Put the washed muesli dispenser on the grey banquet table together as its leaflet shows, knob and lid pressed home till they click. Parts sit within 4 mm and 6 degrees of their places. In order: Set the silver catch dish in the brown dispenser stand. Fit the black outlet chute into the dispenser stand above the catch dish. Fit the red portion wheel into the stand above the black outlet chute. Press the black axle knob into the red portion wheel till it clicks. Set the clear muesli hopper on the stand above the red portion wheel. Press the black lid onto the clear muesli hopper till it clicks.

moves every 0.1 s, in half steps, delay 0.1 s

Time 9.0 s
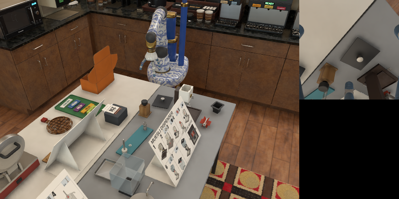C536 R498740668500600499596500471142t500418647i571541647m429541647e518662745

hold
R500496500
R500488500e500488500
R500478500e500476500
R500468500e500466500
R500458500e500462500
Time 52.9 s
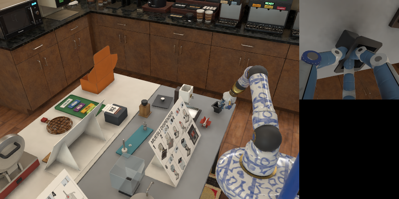C536 R619776603469590529433457561000t500490645i504502645m495503645e629668524

R491462494500496500500
R479456485500494500500
R463456473500488500500
R450456461500482500500
R442456453498478500500
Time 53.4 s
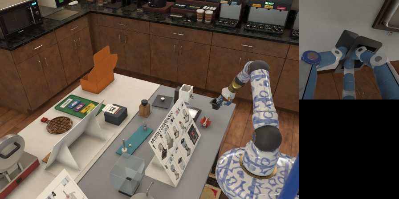C536 R613765599467590527429457556000t500490645i504502645m495503645e627659520

R439458448498476500500
R435466453498478500500
R439474463498482500500
R448484475498486501500
R460488486500492502500
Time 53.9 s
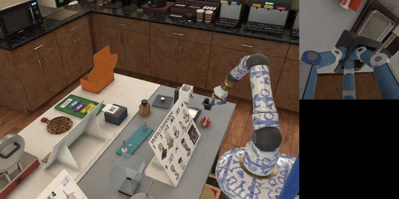C536 R595756586463591520419458541000t500490644i504502645m495503645e620647513

R477494492
R492498498498498500500
hold
hold
hold
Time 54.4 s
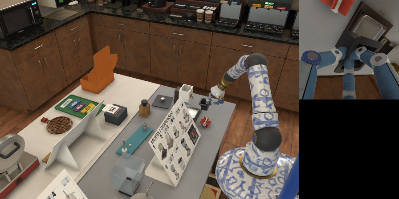C536 R592755585462591518418458540000t500490644i504502645m495503645e619646512

hold
R484502506503500505500
R468506513504502507500
R456510518506502508500
R450510521506500510500
R458510519504500507500
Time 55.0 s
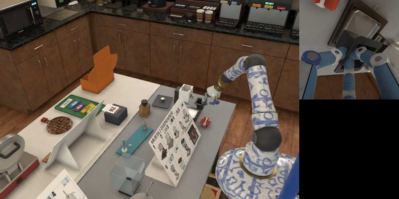C536 R584757589458588522421453539000t500490644i504502645m495503645e618648514

R470512515503502505500
R484506508
hold
hold
hold
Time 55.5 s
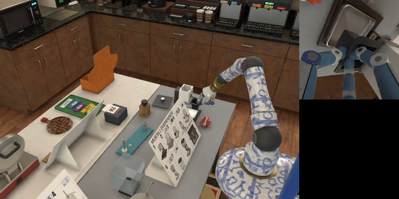C536 R578759591455586523423450539000t500490644i504502645m495503645e617652516

R500500500
R498502501500498500500
R497504503500498502500
R495506503498498501500
R493504502498498501500
R491502504
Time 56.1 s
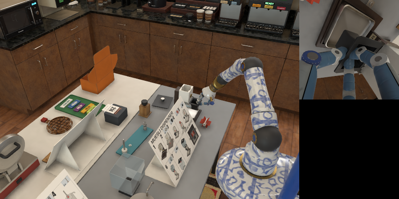C536 R577760592454586521423450538000t500490644i504502645m495503645e617654517

R491500504
R491500504
R490500506
R492500506
R493498504
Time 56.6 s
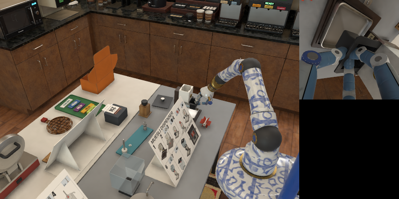C536 R575760594454586521423449538000t500490644i504502645m495503645e615655518

R491498504
R489500503
R489500503
R490498506
R492498506
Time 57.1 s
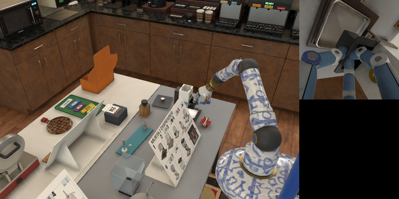C536 R572760595454586521423449538000t500490644i504502645m495503645e614656519

R491500504
R489500503
R490498506
R490498506
R491500504
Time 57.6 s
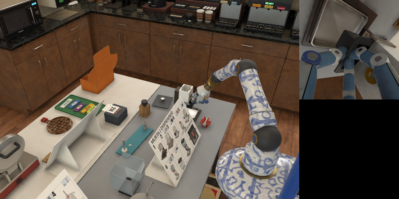C536 R569760596454586521423449538000t500490644i504502645m495503645e611658519

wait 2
R500498500
hold
Rt500524484i470483470m530483471
Rt500517490i478488481m522488482
R498500501t500501498i498499495m503499495
Rt500490502i513507501m488507501
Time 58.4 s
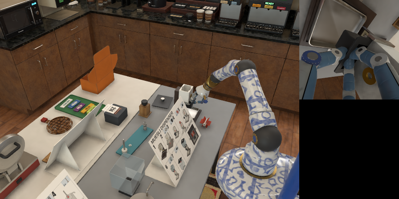C536 R568760597454586521423449538000t500489645i504503645m495503645e611658519

R498498501t500488502i514508502m487508502
R500492500501500502500t500488503
R502486499503500505500t500495501m492505502
R502482499504500507500t500499500i504503500m495504501
R504482499504500507500t500501500m496504501e514488495
